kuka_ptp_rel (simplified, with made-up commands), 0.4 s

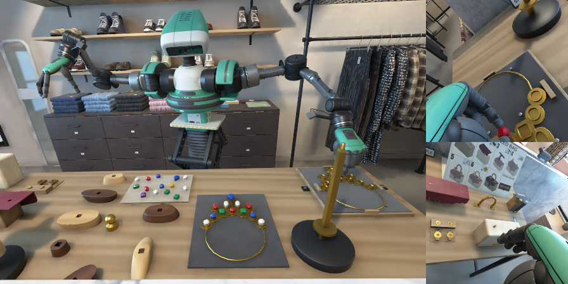R joints 94 83 -52 115 -105 98 -135, 449 -390 312, 0 0 -100, 94 -34 0, 96, tips 15 -12 123, 21 106 124, 4 106 125, -13 107 122, -28 104 102. L joints 62 112 -78 91 106 -32 -3, 363 663 60, 1 -1 -100, -94 -34 0, 4, tips 15 -33 125, 16 -59 125, 6 -44 65, -10 -43 57, -22 -41 52. Torso joints 246. Base. Camera 1066 451 421, -88 -29 -38, -30 95 -3

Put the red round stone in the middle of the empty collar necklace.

L: PTP_REL {A1 0.19, A2 -0.30, A3 -0.51, A4 -0.81, A5 0.81, A6 0.08, A7 -0.71}
L: GRIP(0.0)
